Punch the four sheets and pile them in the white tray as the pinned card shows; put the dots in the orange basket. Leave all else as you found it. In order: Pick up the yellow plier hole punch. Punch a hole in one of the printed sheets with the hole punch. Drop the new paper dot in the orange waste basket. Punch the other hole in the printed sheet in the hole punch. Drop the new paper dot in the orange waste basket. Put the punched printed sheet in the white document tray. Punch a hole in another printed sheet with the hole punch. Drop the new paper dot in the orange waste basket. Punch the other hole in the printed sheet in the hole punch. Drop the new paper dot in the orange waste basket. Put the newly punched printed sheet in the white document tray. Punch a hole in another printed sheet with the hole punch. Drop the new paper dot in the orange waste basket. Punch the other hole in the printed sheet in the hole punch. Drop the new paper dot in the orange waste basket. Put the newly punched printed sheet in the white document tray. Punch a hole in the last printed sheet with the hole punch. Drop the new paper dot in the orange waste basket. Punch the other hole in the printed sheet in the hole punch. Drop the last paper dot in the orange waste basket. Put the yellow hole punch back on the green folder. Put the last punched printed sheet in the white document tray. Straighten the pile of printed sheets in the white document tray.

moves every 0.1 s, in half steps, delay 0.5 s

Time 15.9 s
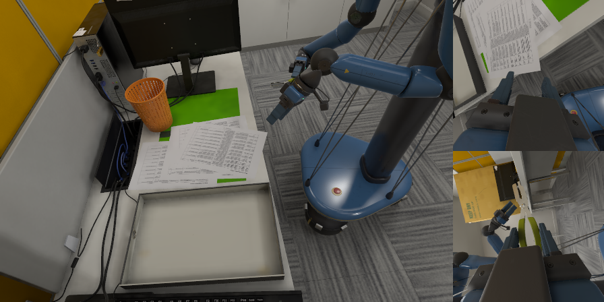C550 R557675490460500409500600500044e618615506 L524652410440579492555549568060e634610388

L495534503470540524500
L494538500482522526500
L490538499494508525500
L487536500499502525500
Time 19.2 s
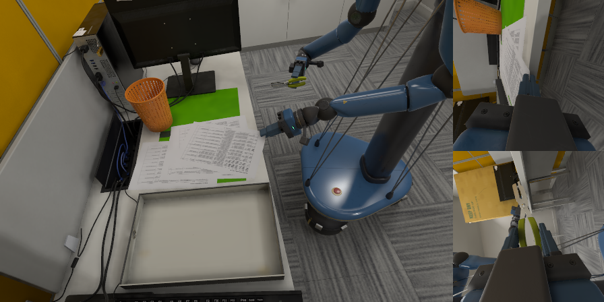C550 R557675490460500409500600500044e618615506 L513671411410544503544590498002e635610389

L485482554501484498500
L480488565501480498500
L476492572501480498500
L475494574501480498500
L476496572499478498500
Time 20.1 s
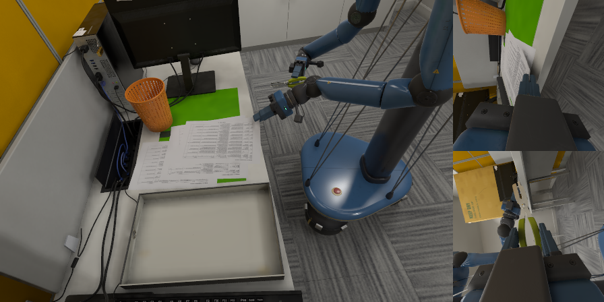C550 R557675490460500409500600500044e618615506 L507665431412545485545589508002e616614389

L477498554502484499500
L477500554502484501500
L477500554500484500500
L477500556501484498500
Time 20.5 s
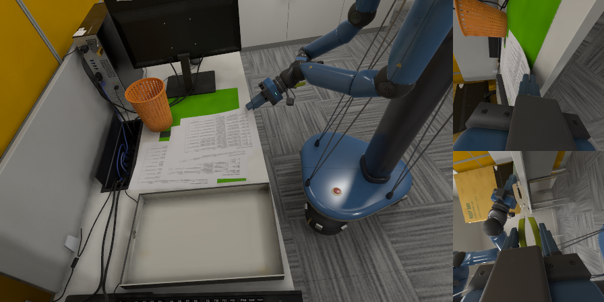C550 R557675490460500409500600500044e618615506 L502665444415546473544589513002e604615400

L477502556501484498500
L477502554501484498500
L486500540501488498500
L495498517
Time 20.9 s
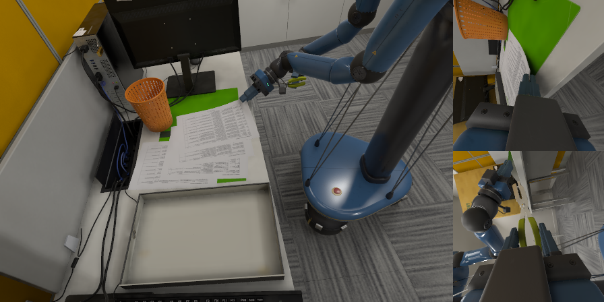C550 R557675490460500409500600500044e618615506 L497665456419546463542589519002e592613416

hold
hold
hold
hold
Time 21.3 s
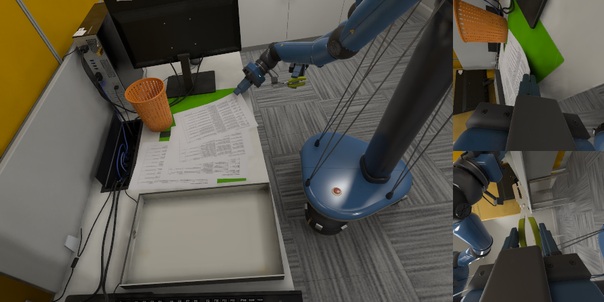C550 R557675490460500409500600500044e618615506 L492665469425547453540588525002e577600439

L500500500500500500514
hold
hold
hold
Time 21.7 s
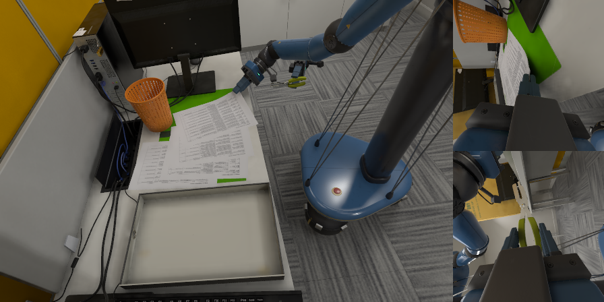C550 R557675490460500409500600500044e618615506 L492665469426547453540588525002e576600439

L504500501
L519500512501500498500
L535494521504500495500
L535478521509504486500
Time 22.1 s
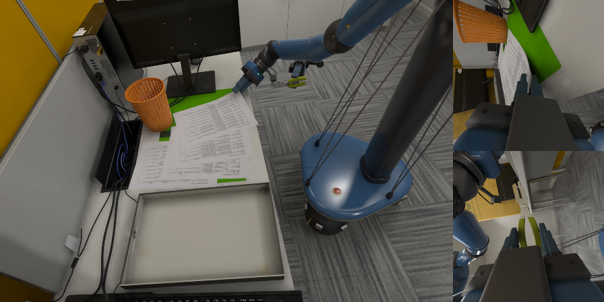C550 R557675490460500409500600500044e618615506 L491665469426547453540588525015e576600439

L530464518513508479500
L527454508518506476500
L526448491527498473500
L523446474535490473500
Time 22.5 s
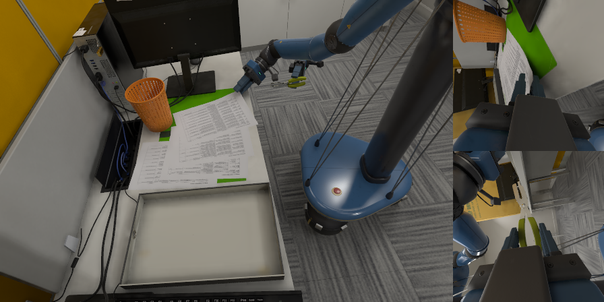C550 R557675490460500409500600500044e618615506 L494665471426548453541588526016e577600439

L521454458542478479500
L519464443546464485500
L517470436546458487500
L517470436546460487500
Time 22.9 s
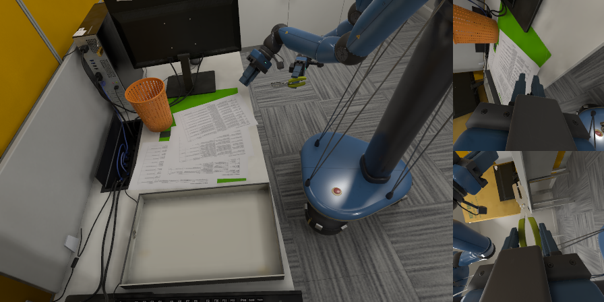C550 R557675490460500409500600500044e618615506 L501657474434565463555576534016e584606431

L517470436545460489500
L517470438545460489500
L517468438546460487500
L516468442543462488500
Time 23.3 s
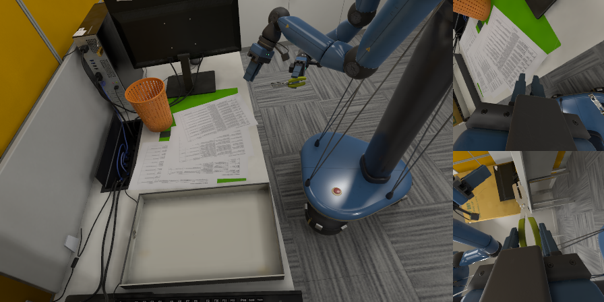C550 R557675490460500409500600500044e618615506 L506647463450584477555551567016e588611419

L511480464527474494500
hold
hold
hold
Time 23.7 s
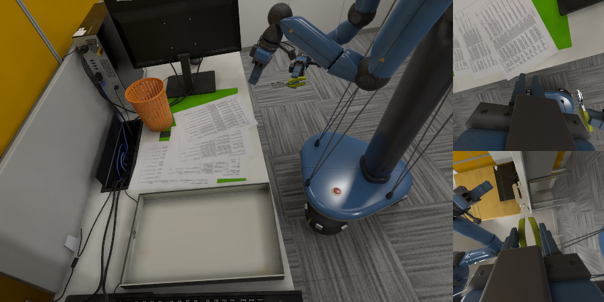C550 R557675490460500409500600500044e618615506 L510641450462593496533517593016e592614409

hold
hold
L501500498501500498500
L499500498
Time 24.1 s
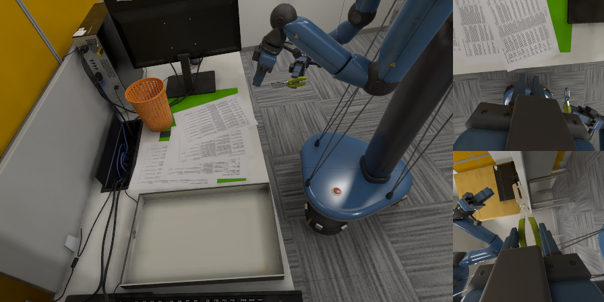C550 R557675490460500409500600500044e618615506 L512637443466594506518500598016e596615403

L498500499500500500500
hold
hold
hold
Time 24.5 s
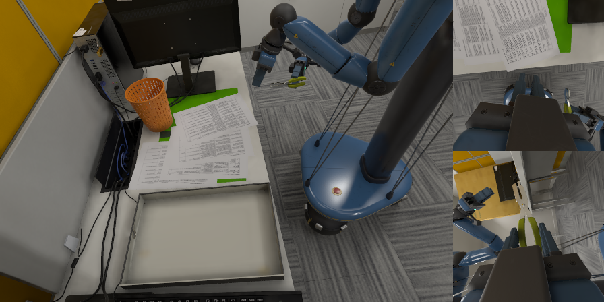C550 R557675490460500409500600500044e618615506 L512637443466594506519501598016e596615404

L477514506498524499514
L454528513497548497500
L445532515497556497500
L445532515497558497500
L449532516497558497500
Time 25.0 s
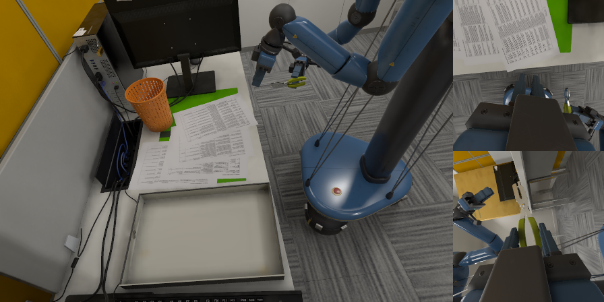C550 R557675490460500409500600500044e618615506 L512637443466594506519500598016e596615404

L449530516497556497500
L450530514496556499500
L450532514496558499500
L448532511497558497500
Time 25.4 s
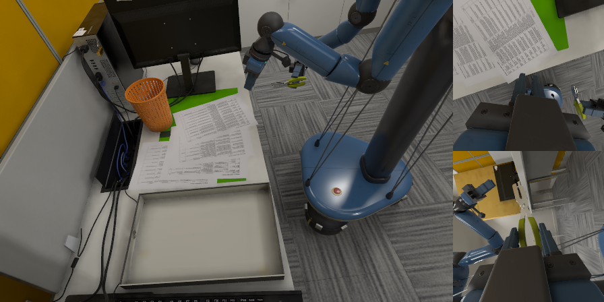C550 R557675490460500409500600500044e618615506 L504642445471595514546501589016e589614406

L448532511497556497500
L450538512496554499500
L457544510496548499500
L475552505498530499500
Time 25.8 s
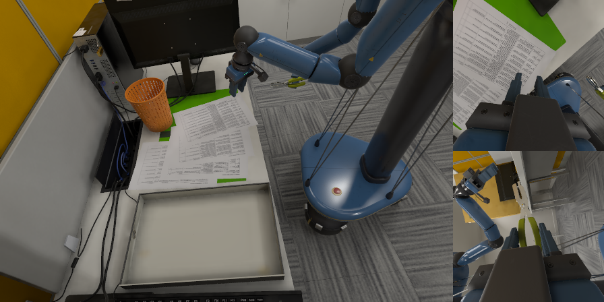C550 R557675490460500409500600500044e618615506 L492650449481596522579502561030e577610409

L491556501498512499500
L500546500
L502528501
L502512501
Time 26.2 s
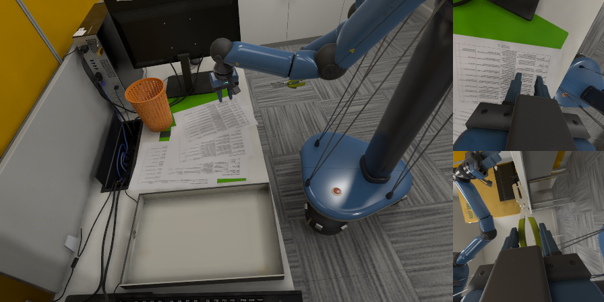C550 R557675490460500409500600500044e618615506 L481658451494597525598501522030e561602412

L502508499500500500500
hold
hold
hold
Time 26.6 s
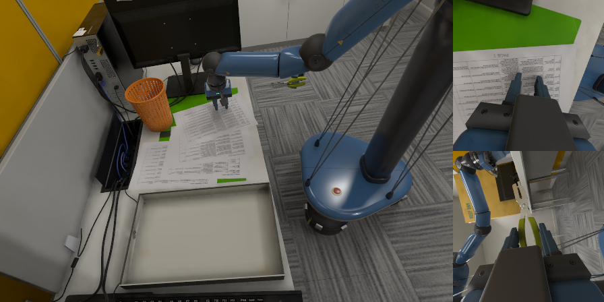C550 R557675490460500409500600500044e618615506 L477669452499597524600500508030e553597414

L513506500500484500500
L522504503500468500500
L524504503500460500500
L518504503500456500500
L512504502500456500500
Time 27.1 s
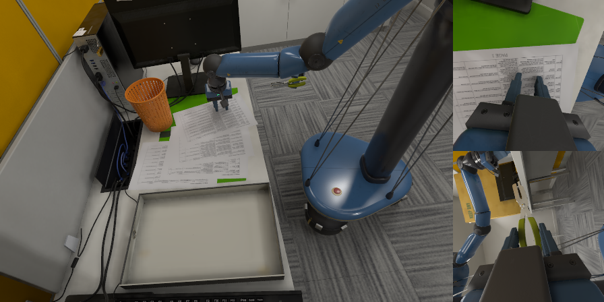C550 R557675490460500409500600500044e618615506 L477670452498597524600500507030e553596414

L508504502500456500500
L506504502500456500500
L504504501500456500500
L504504501500456500500
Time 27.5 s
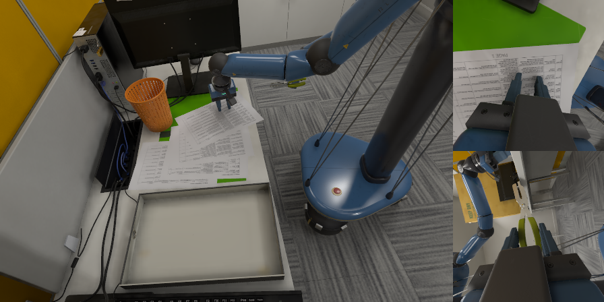C550 R557675490460500409500600500044e618615506 L480670452493597523596500527030e559601414

L504504501500454500500
L502504501500454500500
L500504500500456500500
L501504498500456500500
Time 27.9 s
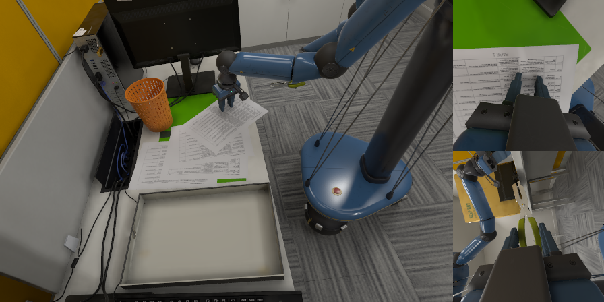C550 R557675490460500409500600500044e618615506 L481670453486597520583501556030e564604414

L502504499500456500500
L502504499500456500500
L501504498500458500500
L500504500500472500500
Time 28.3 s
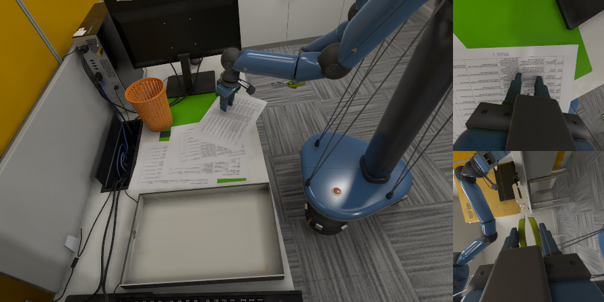C550 R557675490460500409500600500044e618615506 L482670453480597513556501583030e567605415

hold
hold
hold
L502504499500492500500
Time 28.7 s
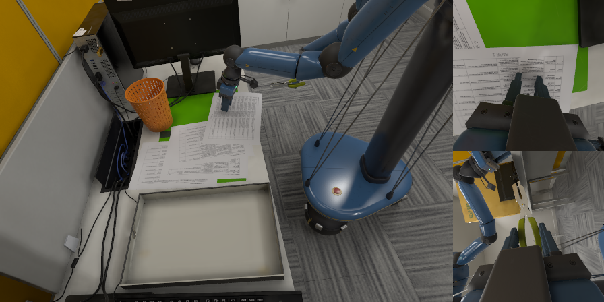C550 R557675490460500409500600500044e618615506 L482670453477597507530500595030e568605416

R498498493 L501502498500488500500
R493498456500494500500 L501496498500490500500
R487496414501490498500 L502486499
R484496395501488498500 L505460497
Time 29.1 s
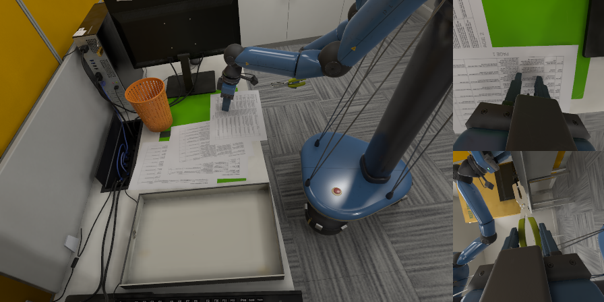C550 R557675490460500409500600500044e618615506 L481670453476597504519500598030e567605416

R485496393501488498500 L514440496
R484494395501488498500 L543448490499500502500
R484494397500488500500 L572464484
R484494397502488501500 L589474481501502502500
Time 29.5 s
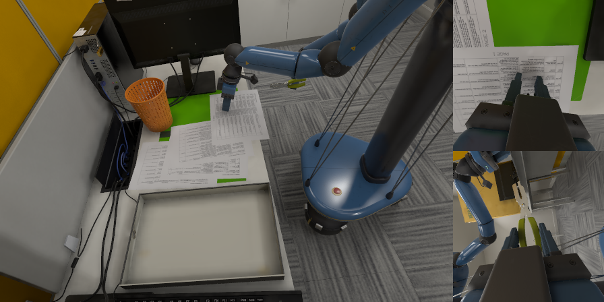C550 R556675486461500408500600500044e619615505 L482669453476597503513500599030e567605416

R486496404502490499500 L594478481501502502500
R492498439501494498500 L594482479499500502500
L592482480499500504500
L594482481
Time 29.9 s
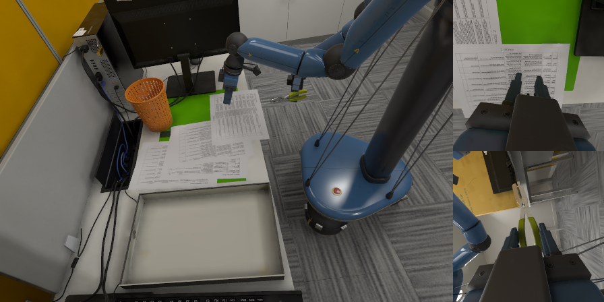C550 R553674463470502404502600501044e623615504 L486659452475597503512500599030e572607415

L589484481501500502500
L554490487
L518498495
hold
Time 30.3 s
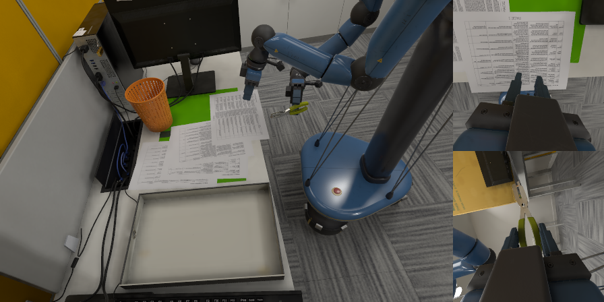C550 R550673443478502403502600502044e620615505 L508653447473596503513500599030e594614405

R498500499 L498502501
hold
hold
L502498501
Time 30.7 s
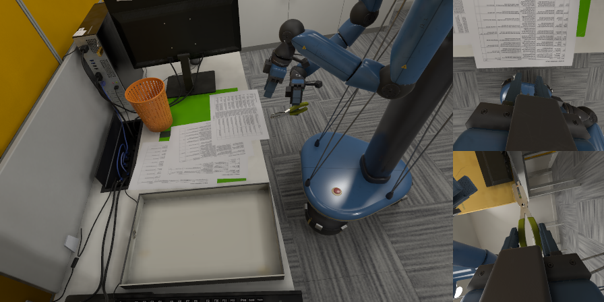C550 R551673444478502403502600502044e620615505 L523650444470595504513500599030e604615399

R500498500
R500498500
hold
hold
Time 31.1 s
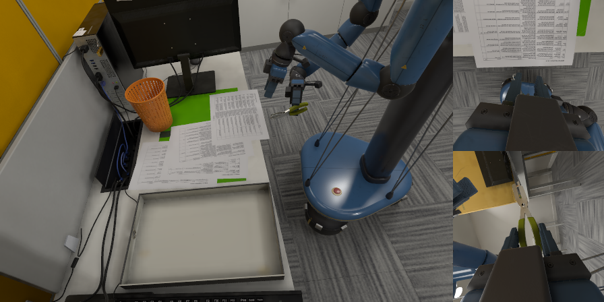C550 R550673444478502403502600502044e620615505 L523651445471596504513500599030e604615399

R500498500500500500515 L502500501
hold
hold
hold
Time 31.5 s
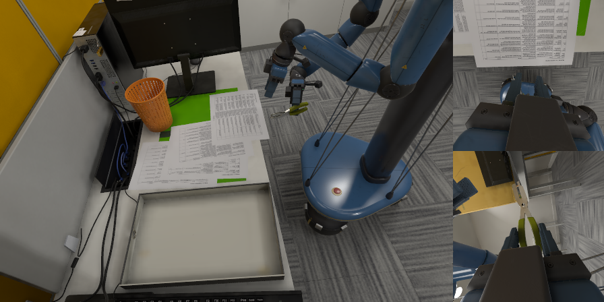C550 R550673443478503403502600502044e620615505 L523651445471596504513500599030e604615399

hold
R500500500500500500497
hold
hold
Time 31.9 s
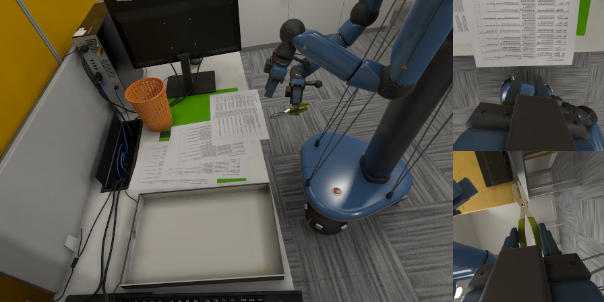C550 R550673443478503403502600502047e620615505 L523651445471596504513500599030e604615399

R500498500499500502508
R500498500499500502510
R490500499
R467502498499500498500
R459502496499500498490
R464500493498500499490
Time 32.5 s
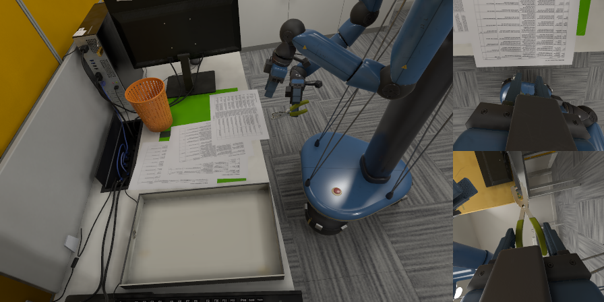C550 R550673443478503403502600502058e620615505 L523651445471596504513500599030e604615399

R475500492
R479498494
R485498495
R487496496
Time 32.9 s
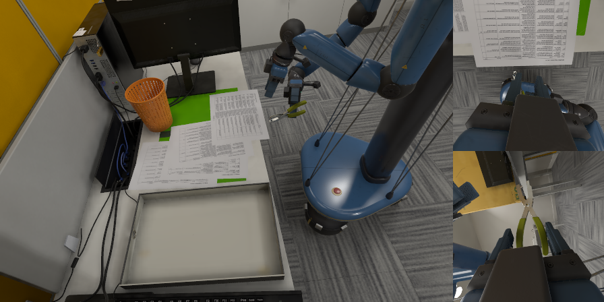C550 R547673443478502403502600502069e616615505 L523651445471596504513500599030e604615399

R490498497
hold
hold
hold
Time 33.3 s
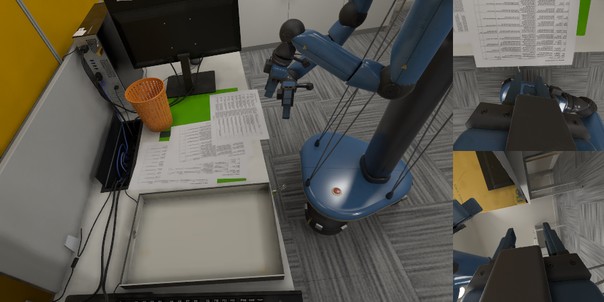C550 R540673442478501403502600501059e608615504 L523651445471596504513500599030e604615399

R500498500
R500498500500500500491
R500500500
hold
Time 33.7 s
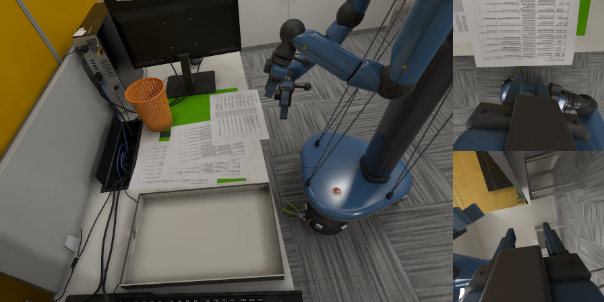C550 R538673441478501403503600501059e607614503 L523651445471596504513500599030e604615399

hold
hold
hold
hold
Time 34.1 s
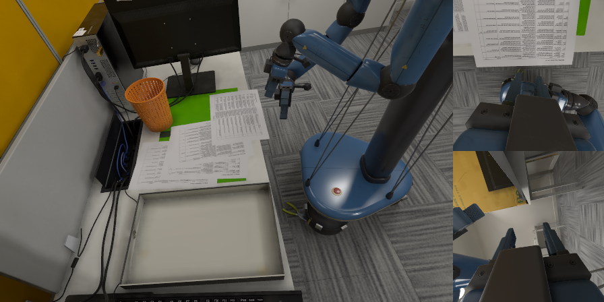C550 R538673441478501403503600501059e607614504 L523651445471596504513500599030e604615399

hold
R513500540517492512530
R523502580532482525500
R527504596535478528500
R527506596537476528500
R527506596537476530500
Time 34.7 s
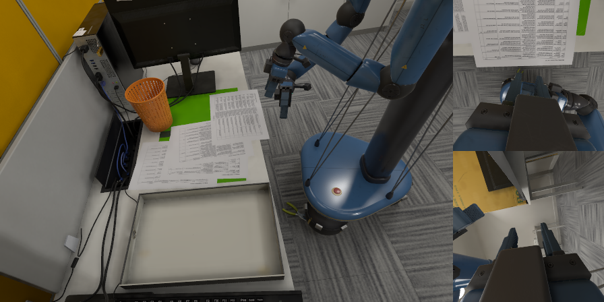C550 R538673441478501403503600501050e607614503 L523651445471596504513500599030e604615399

R527506596537476530500
R525504596537478528500
R525504597537478528500
R526506600537476528500
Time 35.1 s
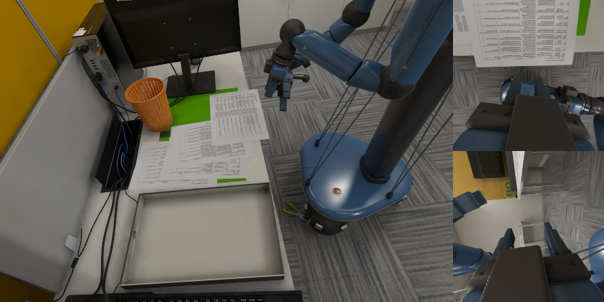C550 R542673455487517402487597519071e613615506 L523651445471596504513500599030e604615399

R524504599537476530500
R522504599537476530500
R521504601539476529500
R521504601539476529500
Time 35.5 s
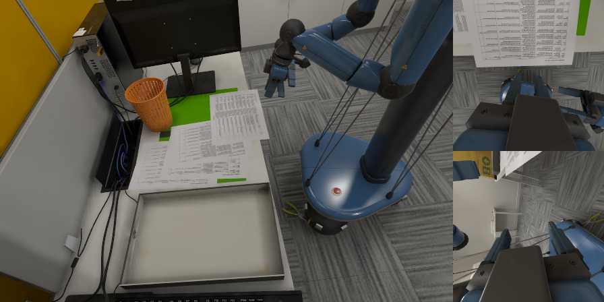C550 R548675479497545411458580542080e618615506 L523651445471596504513500599030e604615399

R523502601537476528500
R521502603537476528500
R519502602537476528500
R519500602539476529500
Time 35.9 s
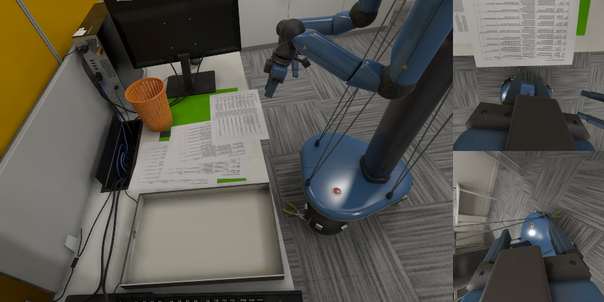C550 R552675499498564423436558550080e619615505 L523651445471596504513500599030e604615399

R517500595535478528500
R511500560522486517500
hold
hold
